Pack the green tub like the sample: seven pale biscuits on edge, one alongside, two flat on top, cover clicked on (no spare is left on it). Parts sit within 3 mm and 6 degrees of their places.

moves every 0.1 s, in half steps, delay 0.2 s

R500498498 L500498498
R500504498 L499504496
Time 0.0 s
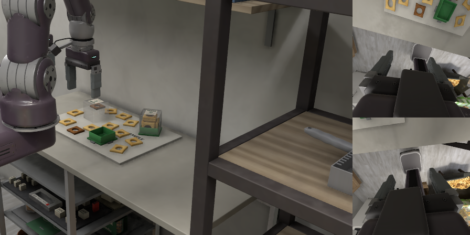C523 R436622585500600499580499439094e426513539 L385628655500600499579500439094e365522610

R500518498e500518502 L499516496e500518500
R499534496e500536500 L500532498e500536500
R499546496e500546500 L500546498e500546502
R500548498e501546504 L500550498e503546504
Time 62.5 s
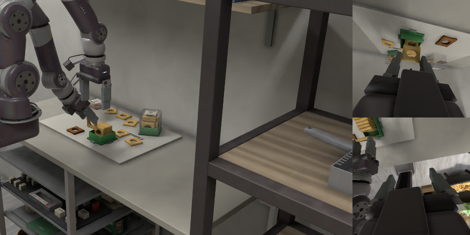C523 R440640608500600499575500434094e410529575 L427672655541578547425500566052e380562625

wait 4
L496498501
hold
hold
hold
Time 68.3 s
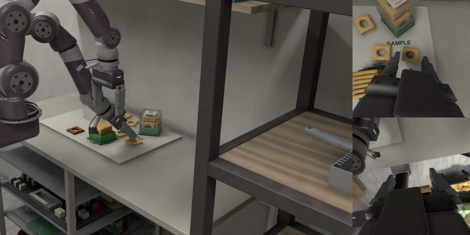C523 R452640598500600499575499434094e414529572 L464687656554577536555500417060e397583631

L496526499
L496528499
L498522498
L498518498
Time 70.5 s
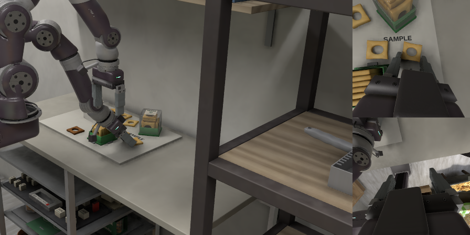C523 R452640598500600499575499434094e414530572 L463694656554577535555500416052e398590631

L481430495506532509500
L468430493511554516500
L458438491515570526500
L454450494522576531500
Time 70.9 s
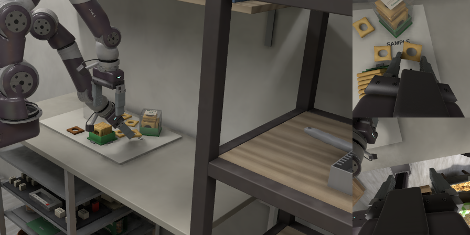C523 R452640598500600499575499434094e414529572 L462684655555578530545503411052e395579632

L453462496526576534500
L452472494529574536500
L455478496531574535500
L455482498534574535500
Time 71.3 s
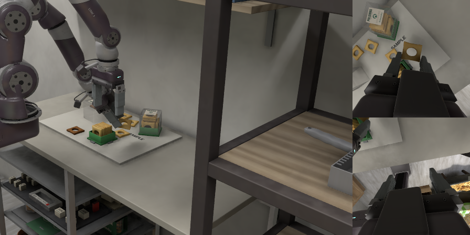C523 R452640598500600499575499434094e414530572 L453673653550586514490521403052e386566636

L455486500536572534500
L458488503540570534500
L460492505546566533500
L465496506552562530500
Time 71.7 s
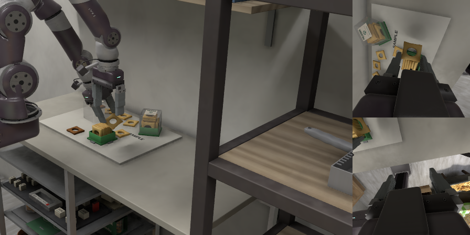C523 R452640598500600499575499434094e414530572 L444669653534593513436533431052e383560635

L469496507557562525500
L471498507560562518500
L473500507559562514500
L474504504559564510500
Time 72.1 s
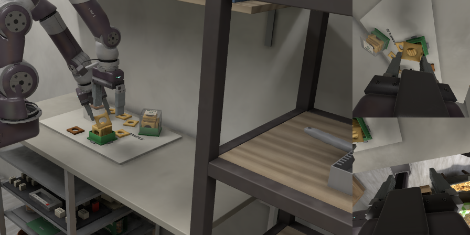C523 R452640598500600499575499434094e414530572 L437668654524592530409532475052e380560629

L476506502554564507500
L478508500546558508500
L480512499538550510500
L484512499528536509500
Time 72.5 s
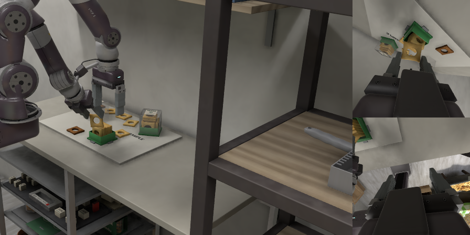C523 R452640598500600499575499434094e414530572 L431669655539574555410519538052e373567622

L487508498520524509500
L494502499511512506500
hold
hold
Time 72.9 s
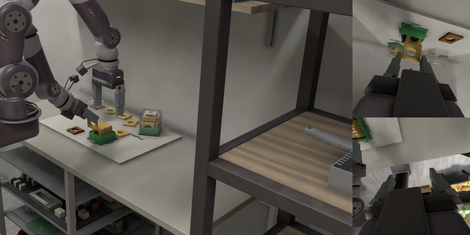C523 R452640598500600499575499434094e414530572 L428672655550565557424502565052e370571621

L501504506498500498500
L506510511495500497500
L510514512495500495500
L510514510
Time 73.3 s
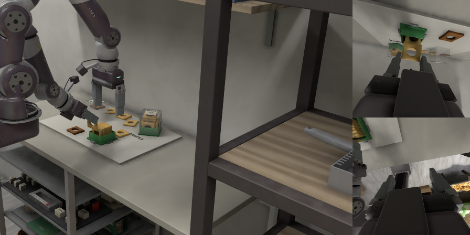C523 R452640597500600499575499434094e414530572 L428672656551564557425500566052e370572622

L505512507
L501510504500500498500
L498510500
L498510500
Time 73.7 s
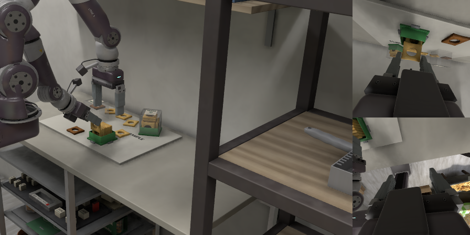C523 R452640598500600499575499434094e414530572 L430675658552565556425503566052e372575624

L498512500
L498512500
L496516499
L494520499
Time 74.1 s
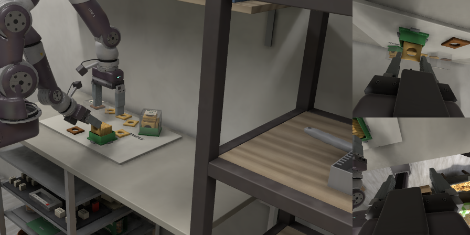C523 R452640598500600499575499434094e414530572 L430678658553564556425504566052e372577624

L496518501
L496514501
L496510499
L498508498
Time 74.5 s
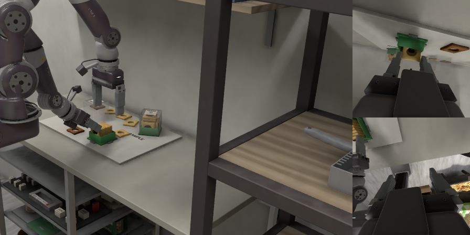C523 R452640598500600499575499434094e414530572 L430682658553564556425504566052e373581624

L498504498
hold
hold
L498498500498500500511
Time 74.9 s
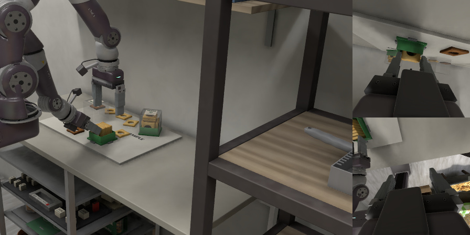C523 R452640598500600499575499434094e414530572 L430684658553564556425504566052e374583624

hold
hold
hold
L493490497
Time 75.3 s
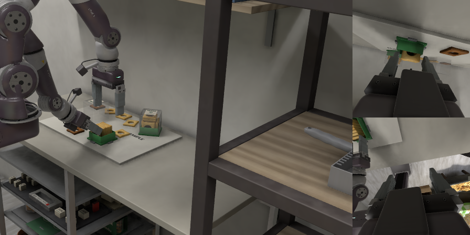C523 R452640598500600499575499434094e414530572 L430684658553565555425504566063e374583624

L488476490500502498500
L483468495491496497500
L482468513475484494500
L484474535458472489500
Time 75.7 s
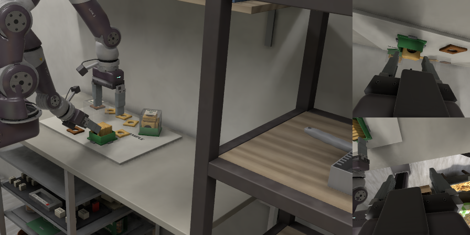C523 R452640598500600499575499434094e414530572 L428681657553565554426505567063e372580624

L487482555444462483500e470466552
L489488567438456480532e474476559
Re500498500 L491488575436452481500e459496556
L487486577434450485500
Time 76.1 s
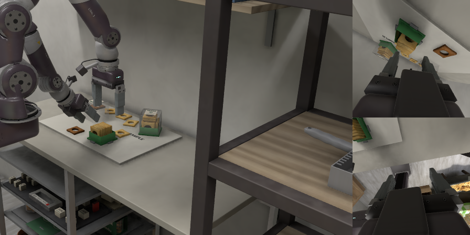C523 R452640597500600499575499434094e414529572 L426677664550575544416528547063e366572631

L485484578434450491500e473510557
Re502500502 L487484575433454498500e517486584
Re500502500 L491484575431456502500e534480602
Re498504500 L489486579433458510500e529498607
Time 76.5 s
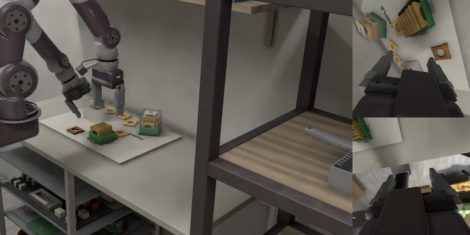C523 R452640597500600499575499434094e415529572 L424674683545587518413548487094e358573643

Re498504498 L487482590434458518500e523524608
L484480592441460520500
L482482584451466521500
L487492565466476514500
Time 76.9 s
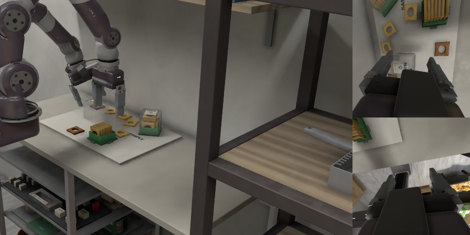C523 R452640598500600499575499434094e414530572 L422671701537592486422522441094e364573666

L492508538481486507500
L498514514492494501500
hold
hold
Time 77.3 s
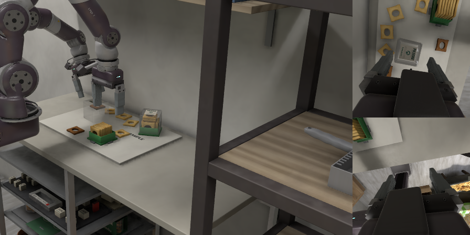C523 R452640598500600499575499434094e414530572 L420671714531590470431500427094e366586680

hold
hold
hold
L500498500
L502498498
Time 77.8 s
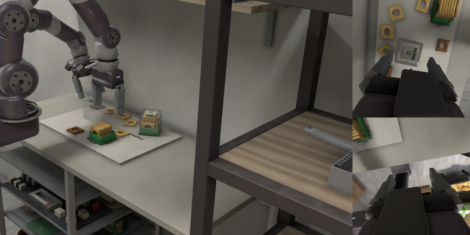C523 R452640598500600499575499434094e414530572 L420671714532590470431500427094e366587681

hold
L500498498
hold
hold
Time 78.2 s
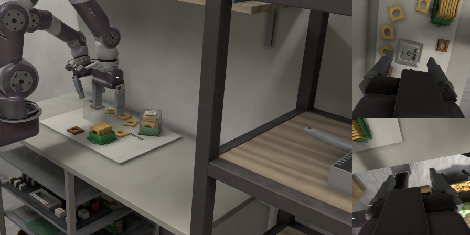C523 R452640598500600499575499434094e414530572 L420671714532590470431500427094e366587681

L508510497500504500500
L517524495500508500500
L517532493
L511532494500502498500
L507530495
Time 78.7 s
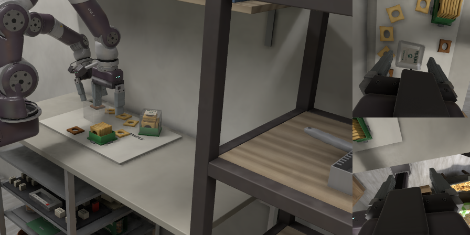C523 R452640598500600499575499434094e414530572 L423675713530590469429500430094e368591681

L503526493
L501514494
hold
L498498498
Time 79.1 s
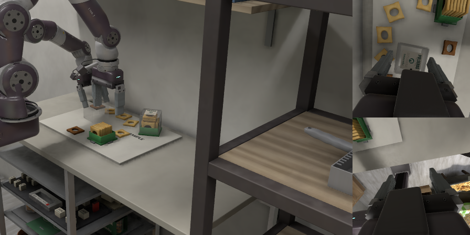C523 R452640598500600499575499434094e414530572 L424681712531590468429500430094e369597682

L498498498500500500497
hold
hold
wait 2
L498498498500500500497
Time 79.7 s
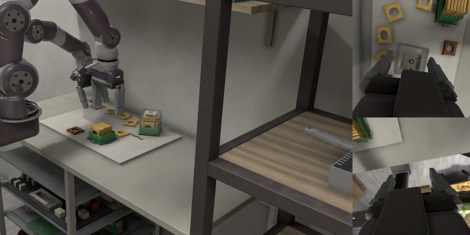C523 R452640598500600499575499434094e414530572 L424681712531590468429500430094e369598682

L498498498500500500497
L498498498500500500497
L498498498500500500497
L500498498500500500497
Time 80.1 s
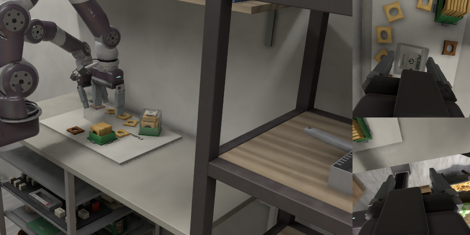C523 R452640598500600499575499434094e414530572 L424681712531590468429500430087e369598682

L500498498500500500497
L498498498500500500497
L498498498500500500497
L498498498500500500497
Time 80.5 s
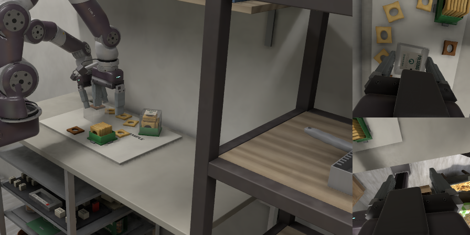C523 R452640598500600499575499434094e414530572 L424681712531590468429500430081e369598682

hold
L500498498500500500497
hold
L498498498500500500497
hold
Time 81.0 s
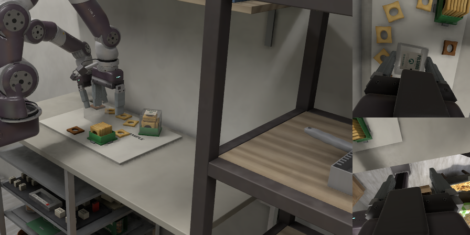C523 R452640598500600499575499434094e414530572 L424681712531590468429500430078e369598682

L498498498500500500497
hold
L500498498500500500497
hold
L498498498502500500497
hold
L498498498500500500500
L500498498500500500497
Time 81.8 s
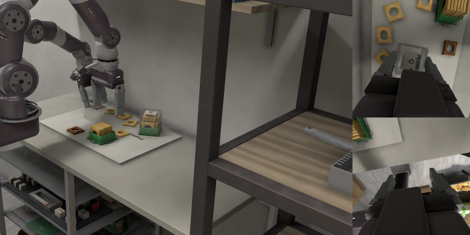C523 R452640598500600499575499434094e414530572 L424681712531590469429500430077e369598681

R498500502500500500497 L500496500
R496504515502494498500 L498480498
R496510533501486494497 L497462496497498496500
R494518556498476486500 L490448490487490486500
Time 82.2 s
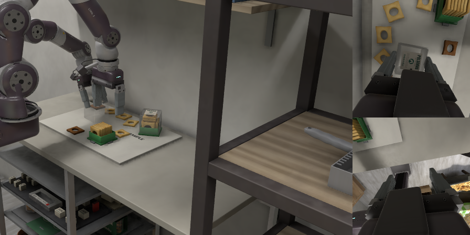C523 R452640598500600499575499434092e414530572 L424681712531590469429500430076e369597681

R493524574497468480497 L480444481477478474500
R492530595499464472500 L471446473466466459497
R493532611504462465497 L462448466462456448500
R491534621516464465500 L449450464470444446500
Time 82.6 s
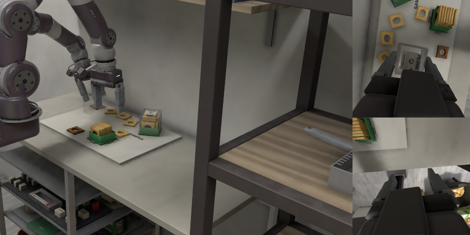C523 R452643607507600498583493444086e415532579 L423673711539586466433501426076e364588682

R489534626527468469497e489526530 L437452464480432453500e416450452
R488534628538472475500 L424454460490422467500
R484534629544476484497 L416462458496416487500
R483532627546478494500 L410474459497418509500
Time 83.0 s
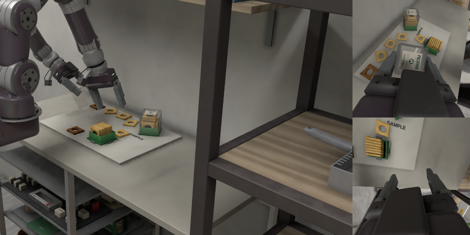C523 R450652635533594512591473468080e412540592 L412662704581553476471501404076e347577676

R483532625544478498497e492560491 L408486461492420526500e476412399
R481532625539480503500e500598514 L414496462483428542500e498404421
R475542638534478510497e501618520 L419504463474438549500e512408441
R478538630528478511500 L431508463468450548500e514424461
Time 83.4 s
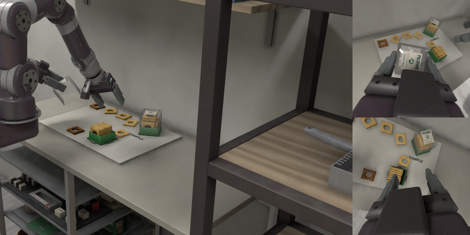C523 R447659661535583543593474475074e410557595 L393655696579555527533500405076e337560654

R481528623526480510497 L446504469469460542500e519440482
R480532619520480511500e521578563 L461504476473472531500e517464495
R480532617517480513497e529560582 L475502482481484520500
R480530617515480514500e529558586 L488500490490492510500e504492499
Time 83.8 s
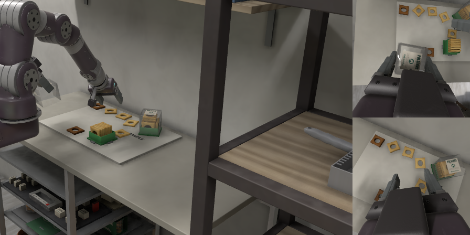C523 R442668690521574564598486485068e412580603 L378656689541583537567500426076e339544645

R480530609513480514497e528564578
R484528594514482512500
R487526577516486507500
R492526550513490504500 L499498496
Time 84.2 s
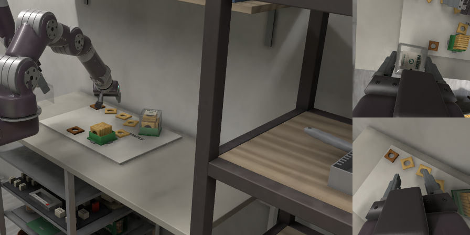C523 R438676715504570572600497498062e417592622 L374657687531590532573500431076e340541644

R497524527510494500500
R502512510
R502502502502500500497
hold
